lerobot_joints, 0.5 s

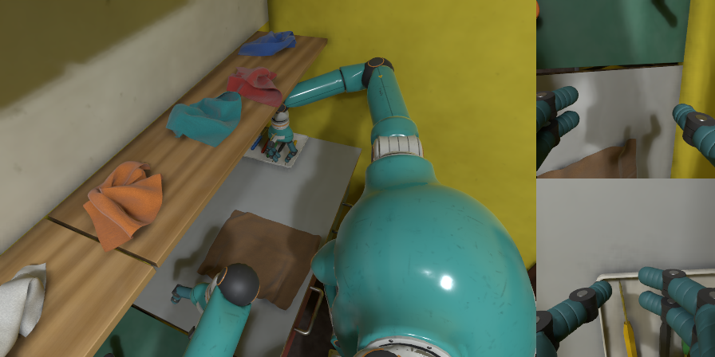R joints 10 99 -7 105 95 -74 29, 369 -498 873, 0 1 -100, 98 -19 0, 22, tips 0 -20 145, 12 19 146, -12 19 146. L joints 79 55 -57 139 -131 102 80, 437 123 951, 57 0 -82, 80 -20 56, 79, tips 0 49 145, 12 -47 147, -12 -48 147. Torso joints 450. Base. Camera 155 351 1659, 22 -67 -71, -97 -24 -7
{"right_j1.pos": 10.3, "right_j2.pos": 98.9, "right_j3.pos": -7.1, "right_j4.pos": 105.5, "right_j5.pos": 94.9, "right_j6.pos": -74.4, "right_j7.pos": 29.0, "right_grip.pos": 17, "right_thumb_x.pos": 0.0, "right_thumb_y.pos": -20.2, "right_thumb_z.pos": 145.2, "right_index_x.pos": 11.5, "right_index_y.pos": 18.6, "right_index_z.pos": 146.4, "right_middle_x.pos": -11.5, "right_middle_y.pos": 18.6, "right_middle_z.pos": 146.5, "left_j1.pos": 78.7, "left_j2.pos": 55.0, "left_j3.pos": -56.8, "left_j4.pos": 139.1, "left_j5.pos": -130.8, "left_j6.pos": 102.4, "left_j7.pos": 79.9, "left_grip.pos": 63, "left_thumb_x.pos": 0.0, "left_thumb_y.pos": 48.7, "left_thumb_z.pos": 145.3, "left_index_x.pos": 11.5, "left_index_y.pos": -47.2, "left_index_z.pos": 146.9, "left_middle_x.pos": -11.5, "left_middle_y.pos": -47.6, "left_middle_z.pos": 147.0, "t1.pos": 450.0, "forward.pos": 0.0, "left.pos": 0.0, "turn_left.pos": 0.0}

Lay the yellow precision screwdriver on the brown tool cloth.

{"right_j1.pos": 1.9, "right_j2.pos": 101.2, "right_j3.pos": -2.7, "right_j4.pos": 97.2, "right_j5.pos": 99.1, "right_j6.pos": -71.4, "right_j7.pos": 18.6, "right_grip.pos": 17, "right_thumb_x.pos": 0.0, "right_thumb_y.pos": -20.5, "right_thumb_z.pos": 145.3, "right_index_x.pos": 11.5, "right_index_y.pos": 18.7, "right_index_z.pos": 146.2, "right_middle_x.pos": -11.5, "right_middle_y.pos": 18.7, "right_middle_z.pos": 146.3, "left_j1.pos": 78.7, "left_j2.pos": 55.0, "left_j3.pos": -56.8, "left_j4.pos": 139.0, "left_j5.pos": -130.8, "left_j6.pos": 102.4, "left_j7.pos": 80.0, "left_grip.pos": 63, "left_thumb_x.pos": 0.0, "left_thumb_y.pos": 48.8, "left_thumb_z.pos": 145.3, "left_index_x.pos": 11.5, "left_index_y.pos": -47.5, "left_index_z.pos": 146.9, "left_middle_x.pos": -11.5, "left_middle_y.pos": -47.9, "left_middle_z.pos": 146.9, "t1.pos": 450.0, "forward.pos": 0.0, "left.pos": 0.0, "turn_left.pos": 0.0}
